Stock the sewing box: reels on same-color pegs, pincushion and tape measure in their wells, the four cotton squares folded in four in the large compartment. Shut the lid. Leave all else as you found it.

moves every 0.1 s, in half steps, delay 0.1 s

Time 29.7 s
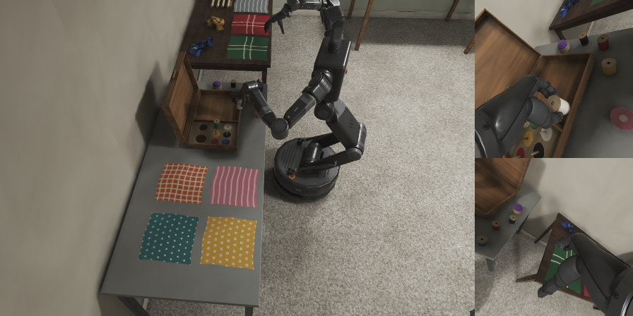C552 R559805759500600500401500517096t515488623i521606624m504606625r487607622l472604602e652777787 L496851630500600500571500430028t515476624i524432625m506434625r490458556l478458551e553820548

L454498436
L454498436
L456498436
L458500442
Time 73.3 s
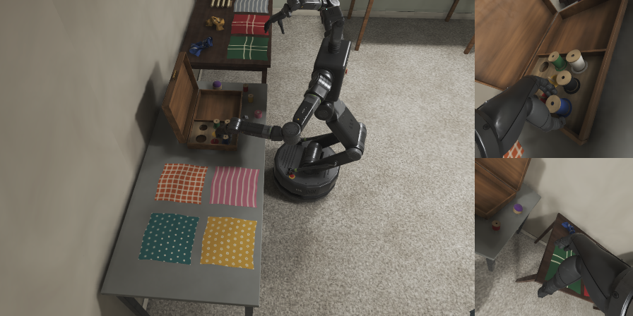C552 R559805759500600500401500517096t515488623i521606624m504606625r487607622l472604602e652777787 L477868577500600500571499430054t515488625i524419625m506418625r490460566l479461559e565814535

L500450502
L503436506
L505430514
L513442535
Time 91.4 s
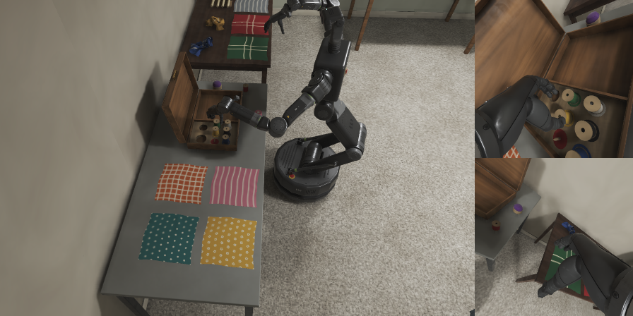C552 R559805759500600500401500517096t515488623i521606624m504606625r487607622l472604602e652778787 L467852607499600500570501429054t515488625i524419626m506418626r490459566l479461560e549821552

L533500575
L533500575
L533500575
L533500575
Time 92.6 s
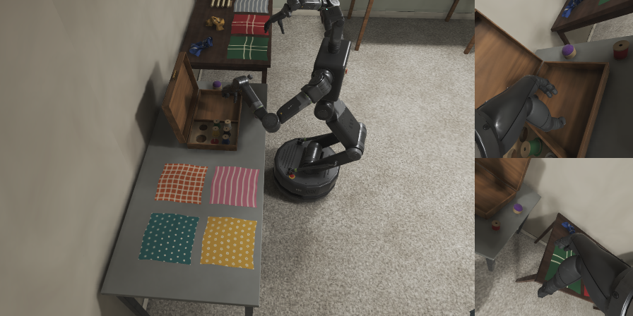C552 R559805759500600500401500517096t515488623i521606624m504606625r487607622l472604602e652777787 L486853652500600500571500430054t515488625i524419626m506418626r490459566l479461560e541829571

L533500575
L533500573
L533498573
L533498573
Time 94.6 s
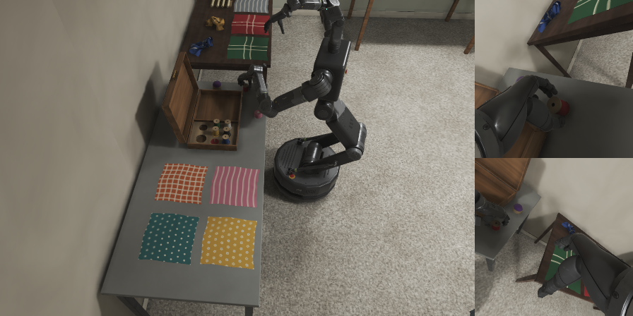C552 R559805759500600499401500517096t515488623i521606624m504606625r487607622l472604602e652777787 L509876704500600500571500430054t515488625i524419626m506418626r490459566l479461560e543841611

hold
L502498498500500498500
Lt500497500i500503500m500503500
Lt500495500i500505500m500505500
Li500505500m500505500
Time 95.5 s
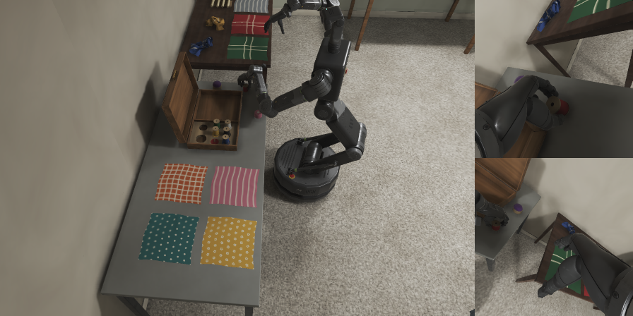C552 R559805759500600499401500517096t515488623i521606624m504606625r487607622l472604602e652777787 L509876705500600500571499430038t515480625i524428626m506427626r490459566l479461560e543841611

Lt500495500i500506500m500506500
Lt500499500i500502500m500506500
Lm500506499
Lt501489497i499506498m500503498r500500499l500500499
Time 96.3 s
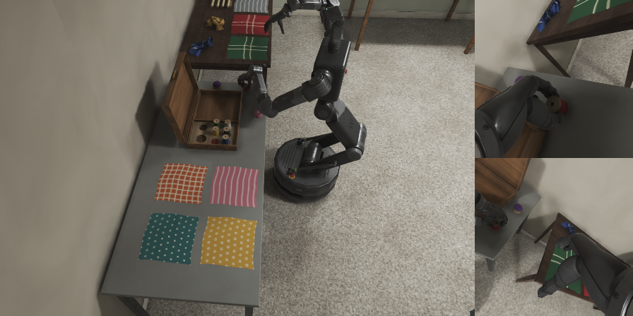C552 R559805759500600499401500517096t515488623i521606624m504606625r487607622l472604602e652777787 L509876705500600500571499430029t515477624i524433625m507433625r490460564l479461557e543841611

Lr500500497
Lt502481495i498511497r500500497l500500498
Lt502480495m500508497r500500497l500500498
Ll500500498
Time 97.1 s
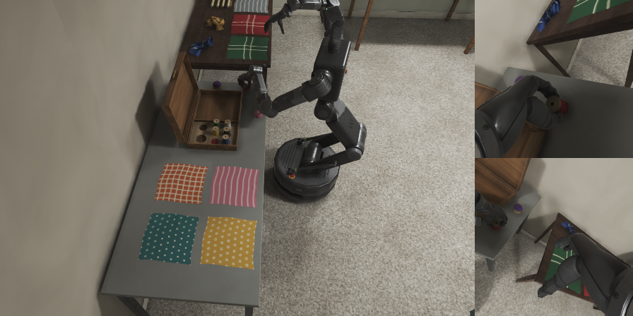C552 R559805759500600499401500517096t515488623i521606624m504606625r487607622l472604602e652777787 L509876704500600500571499430029t514477624i525433626m506433625r490459557l479459552e543841611

Lt502478494
Lr500499499
Lt503477493i497513496r500499499
L502494498m499510496
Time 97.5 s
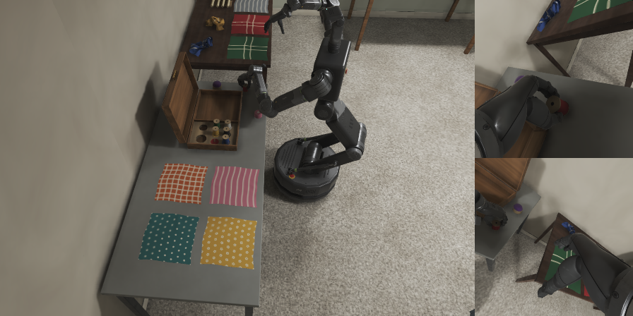C552 R559805759500600499401500517096t515488623i521606624m504606625r487607622l472604602e652777787 L509876704500600500571499430029t514477624i525433626m506433625r490458556l478458551e543841611

L502486498t503476493
L502470498i498514496m500510496r500499500
L500454498
L500436498
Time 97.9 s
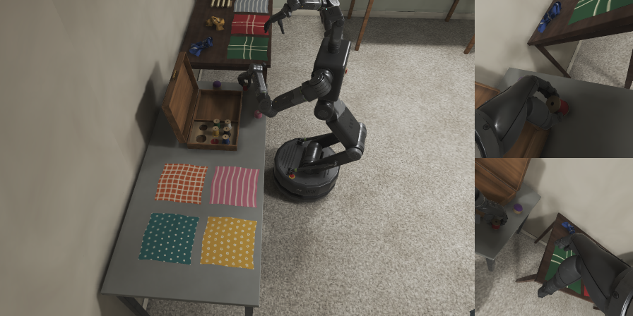C552 R559805759500600499401500517096t515488623i521606624m504606625r487607622l472604602e652777787 L509871704500600500571500430029t514477624i524433626m506433625r490457556l478458551e542840611

L502426498e478466506
L499422490
L494424476
L486440459
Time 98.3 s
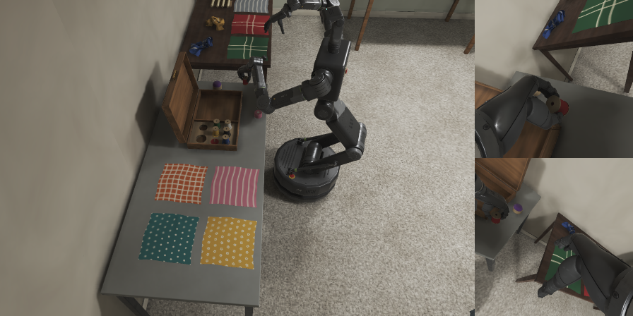C552 R559805759500600499401500517096t515488623i521606624m504606625r487607622l472604602e652777787 L508854702500600500571500430029t514477624i524433626m506433625r490457556l478458551e537833611

L478464440
L473484428
L472494422
L475498424
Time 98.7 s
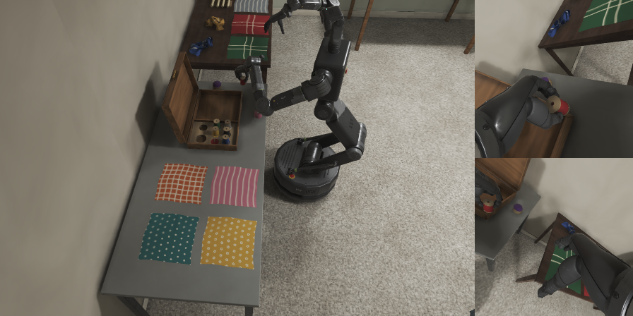C552 R558805759500600499401500517096t515488623i521606624m504606625r487607622l472604602e652777787 L503851689500600500571500430029t514477624i524433626m506433625r490457556l478458551e536832600

L472500422
L472498422
L473498424
L473498424
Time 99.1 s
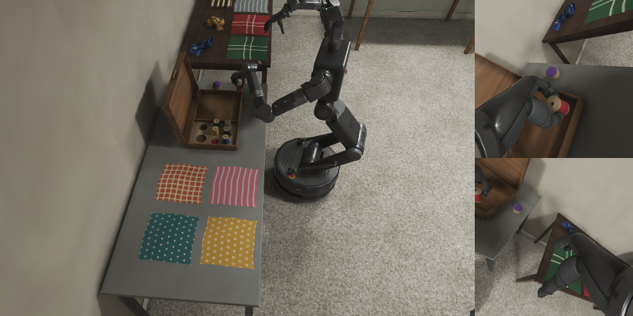C552 R559805759500600499401500517096t515488623i521606624m504606625r487607622l472604602e652778787 L497851674500600500571500430029t514477624i524433626m506433625r490457556l478458551e537831587

L473498424
L472496422e512486437
L472500422
L472498422
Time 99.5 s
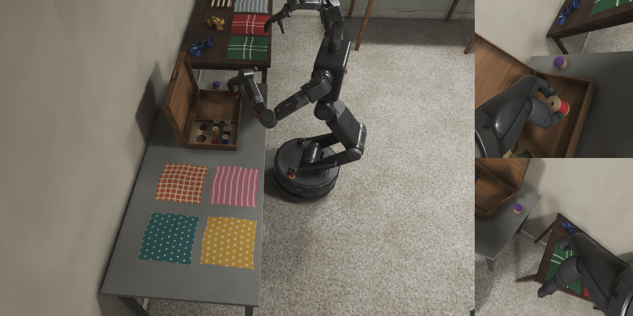C552 R559805759500600499401500517096t515488623i521606624m504606625r487607622l472604602e652778787 L491851658500600500571500430029t514477624i524433626m506433625r490457556l478458551e540829574

L473498424
L472498422
L472500422
L473498424500500502500
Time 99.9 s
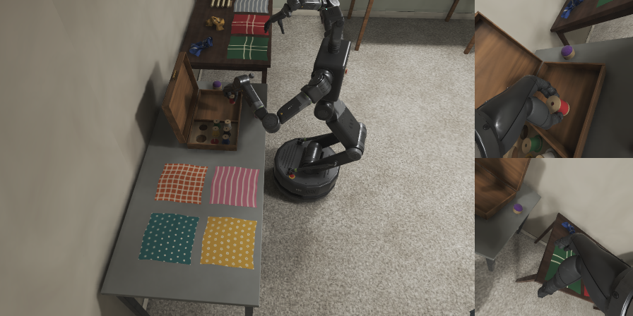C552 R559805759500600499401500517096t515488623i521606624m504606625r487607622l472604602e652778787 L485851643500600500571500430029t514477624i524433626m506433625r490457556l478458551e544827564

L473498424
L473498426
L473498424
L473498424
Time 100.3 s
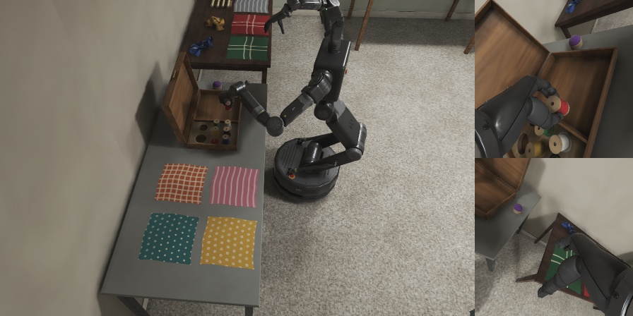C552 R559805759500600500401500517096t515488623i521606624m504606625r487607622l472604602e652778787 L479851628500600500571500430029t514477624i524433626m506433625r490457556l478458551e548824556

L473498424
L473498424
L473498424
L473498424
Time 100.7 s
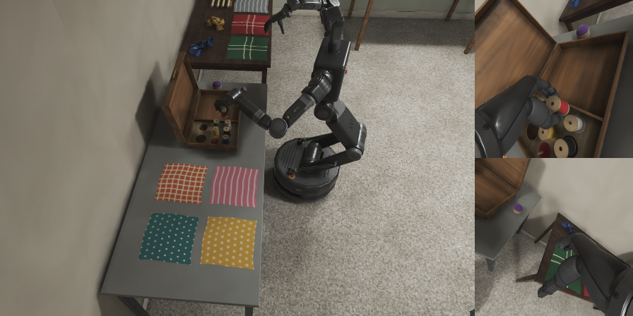C552 R559805759500600500401500517096t515488623i521606624m504606625r487607622l472604602e652778787 L473851610500600500571500430029t514477624i524433626m506433625r490457556l478458551e551821551

L473498426
L473498426
L473498426
L473498424
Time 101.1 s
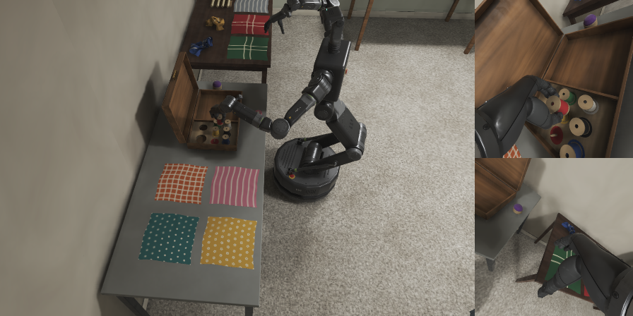C552 R559805759500600500401500517096t515488623i521606624m504606625r487607622l472604602e652778787 L467851597500600500571500430029t514477624i524433626m506433625r490457556l478458551e552819548

L473498426
L475498430
L478496440
L483496453
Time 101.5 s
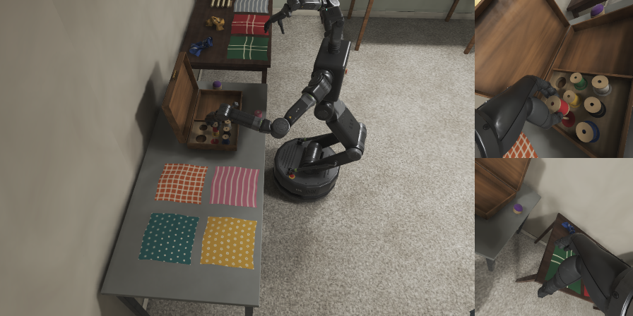C552 R558805759500600500401500517096t515488623i521606624m504606625r487607622l472604602e652778787 L462851582500600500571500430029t514477624i524433626m506433625r490457556l478458551e551817548

L491498471
L497498486
L499498494
hold
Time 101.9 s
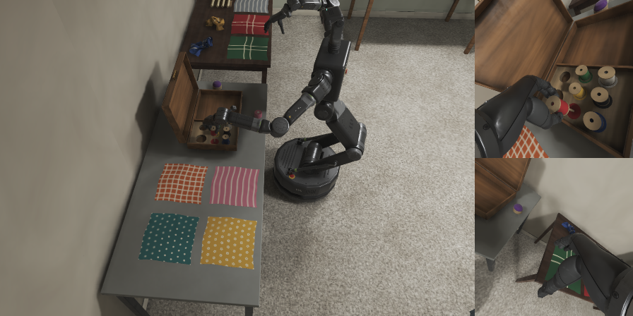C552 R558805759500600500401500517096t515488623i521606624m504606625r487607622l472604602e652778787 L460851578500600500571500430029t514477624i524433626m506433625r490457556l478458551e551817549

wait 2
L500498502
hold
L502502502
L502506502
L502510504e502498498
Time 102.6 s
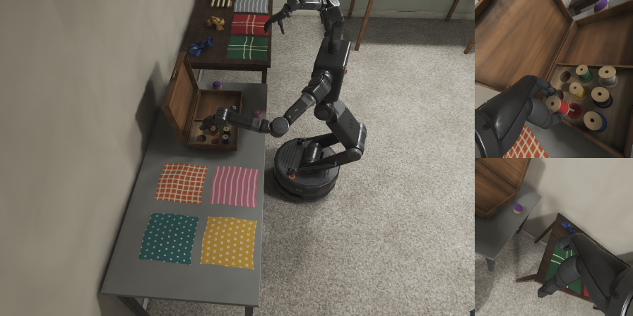C552 R558805759500600500401500517096t515488623i521606624m504606625r487607622l472604602e652778787 L460852578500600500571500430029t514477624i524433626m506433625r490457556l478458551e551817549

L500510504
L502508504
L502510504
L502510504
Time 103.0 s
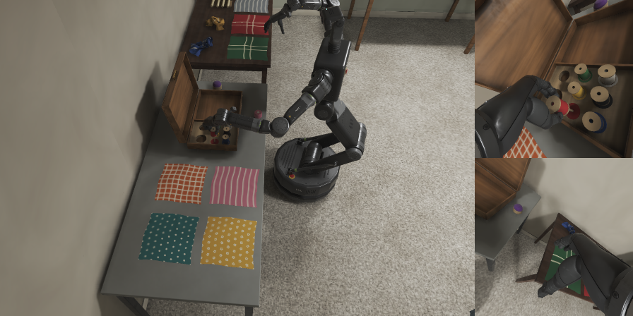C552 R558805759500600500401500517096t515488623i521606624m504606625r487607622l472604602e652777787 L460855579500600500571500430029t514477624i524433626m506433625r490457556l478458551e551817549

L500510502
L500510502
L502510502
L502510500
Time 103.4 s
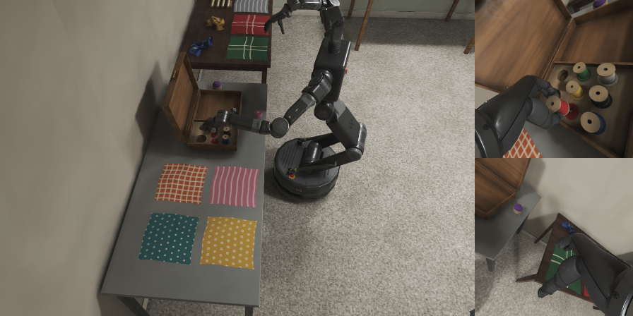C552 R559805759500600500401500517096t515488623i521606624m504606625r487607622l472604602e652777787 L460857579500600500571500430029t514477624i524433626m506433625r490457556l478458551e551818549

L502508500
L500508500
L500508502
L502508500
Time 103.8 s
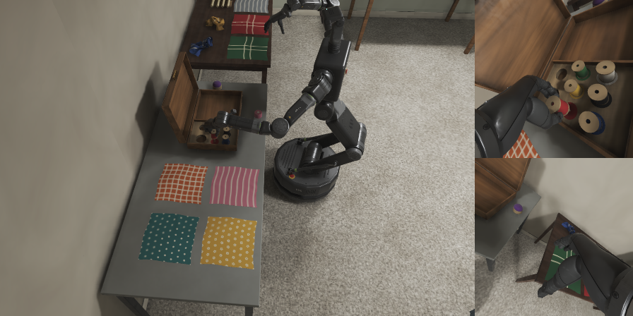C552 R559805759500600500401500517096t515488623i521606624m504606625r487607622l472604602e652777787 L460859579500600500571500430029t514477624i524433626m506433625r490457556l478458551e551819549

L502508500t504476494
L502508500
L502508500
L502508500
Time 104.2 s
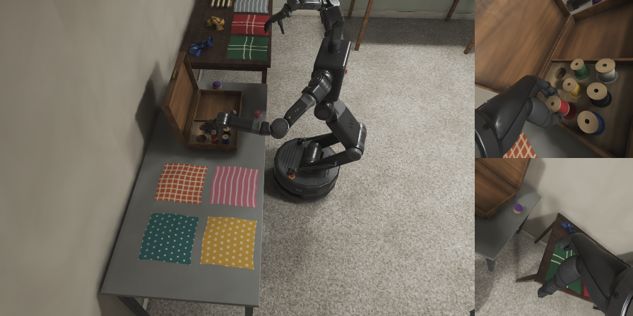C552 R559805759500600500401500517096t515488623i521606624m504606625r487607622l472604602e652777787 L460861579500600500571500430029t515477625i524433626m506433625r490457556l478458551e552820549

L500508500
L500510500
L500508500
L502508502
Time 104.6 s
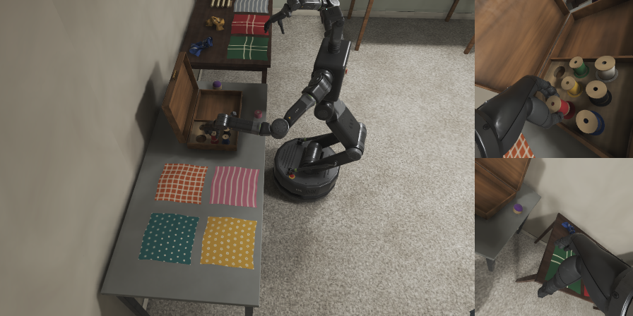C552 R559805759500600500401500517096t515488623i521606624m504606625r487607622l472604602e652777787 L460864579500600500571500430029t515477625i524433626m506433625r490457556l478458551e552821550

L502508502
L502508502
L500508500
L500508500
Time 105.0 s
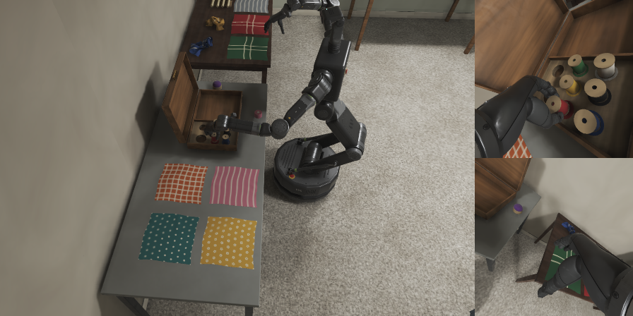C552 R559805759500600500401500517096t515488623i521606624m504606625r487607622l472604602e652777787 L460866579500600500571500430029t515477625i524433626m506433625r490457556l478458551e552821550

L502510502
L502510502t502476493m499509497
L502508502
L502508500
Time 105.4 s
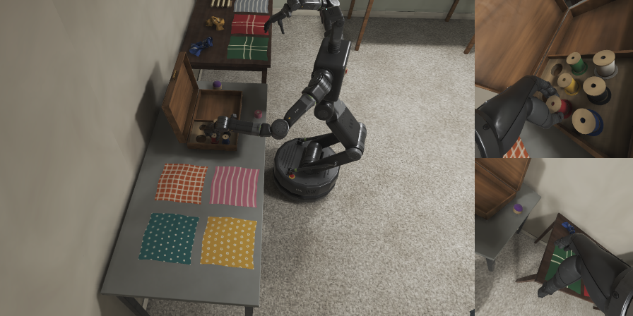C552 R559805759500600500401500517096t515488623i521606624m504606625r487607622l472604602e652777787 L460868579500600500571500430029t515477625i524433626m506433625r490457556l478458551e552822550

L500508500
hold
L502498500
hold
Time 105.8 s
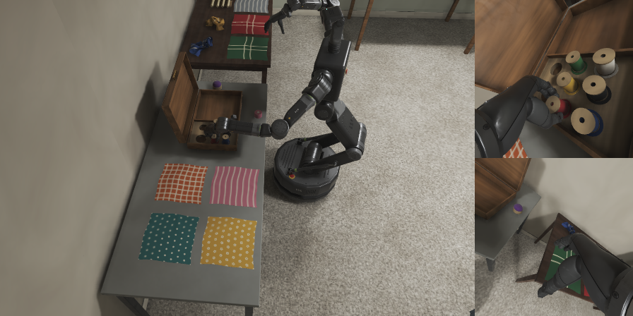C552 R559805759500600500401500517096t515488623i521606624m504606625r487607622l472604602e652777787 L460869579499600500571500430029t514477625i524433626m505433625r490457556l478458551e552823551

hold
hold
hold
hold
Lt502481495i499512496m500507497
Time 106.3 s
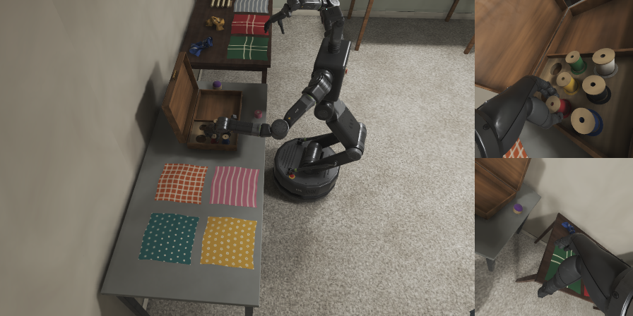C552 R559805759500600500401500517096t515488623i521606624m504606625r487607622l472604602e652777787 L460869579500600500571500430029t514477625i524433626m505433625r490457556l478458551e552823550

L500498502t501493499i500505499m500503499
Lt500501500i500499500m500499500
Lt500501500m500499500
Lt500501500i499498500m500498500
Lt500501500i500498500m500498500
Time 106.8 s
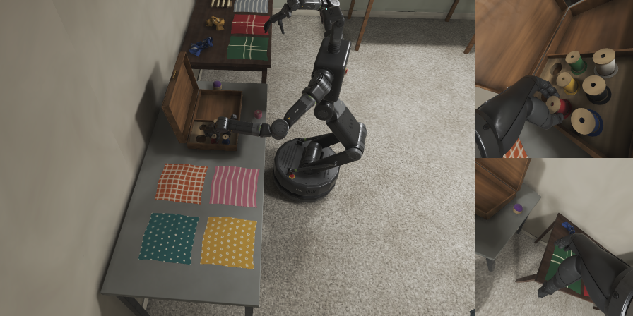C552 R559805759500600500401500517096t515488623i521606624m504606625r487607622l472604602e652777787 L460869579500600500571500430034t514479625i524431626m505431625r490457556l478458551e552823551

Lt500504500i500494500m500495500r500501501l500500501
Lt501510499i500490500m500490500r500502503l500501504
L502498500i500490500m501489500r500503504l500501503
Lt501505500r500501506l501502505
Lr500501505l500500503
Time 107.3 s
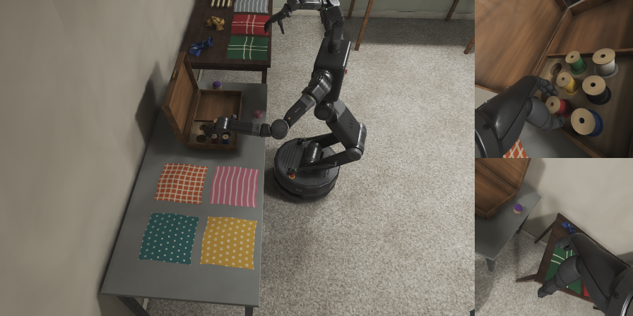C552 R559805759500600500401500517096t515488623i521606624m504606625r487607622l472604602e652777787 L460869579500600500571500430053t515488624i524420626m506420625r490459560l478459554e552823550

Lt500499500r500501503l500500503
Lt500499500r500500502l500500502
Lr500500502
hold
Ll501500501
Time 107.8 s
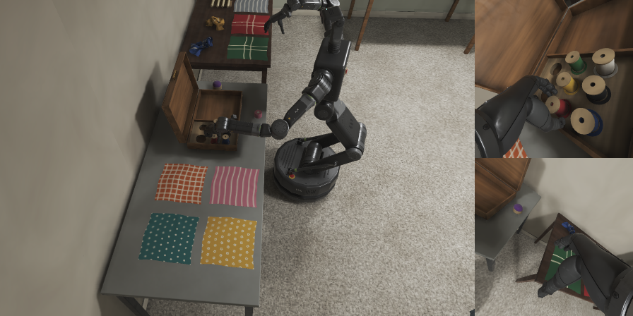C552 R559805759500600500401500517096t515488623i521606624m504606625r487607622l472604602e652777787 L460869579500600500571500430054t515488624i524419626m506419625r490460566l479461560e552823550

Lr500500501
hold
Ll500501501
hold
L500498502
hold
L502498502
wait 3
L500488502
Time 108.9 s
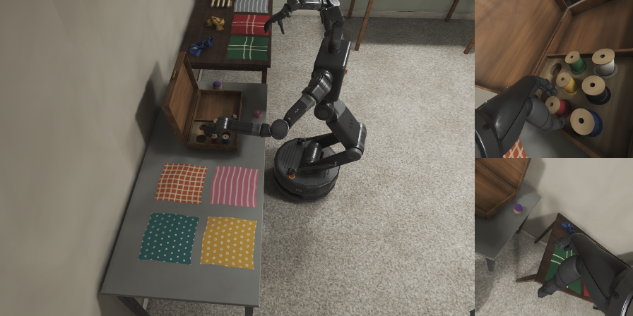C552 R559805759500600500401500517096t515488623i521606624m504606625r487607622l472604602e652777787 L460869579500600500571500430054t515488624i524419626m506419625r490460566l479461560e552823550

L500478502
L502460500
L502448500
L502432502
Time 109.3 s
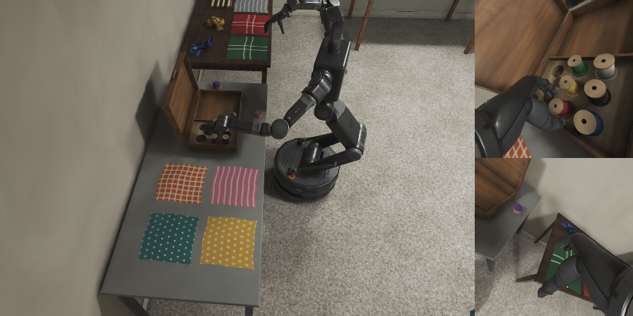C552 R558805759500600500401500517096t515488623i521606624m504606625r487607622l472604602e652777787 L460862580500600500571500430054t515488624i524419626m506419625r490460566l479461560e552820549

L501424506
L502428520
L502440540
L504462562500498500500
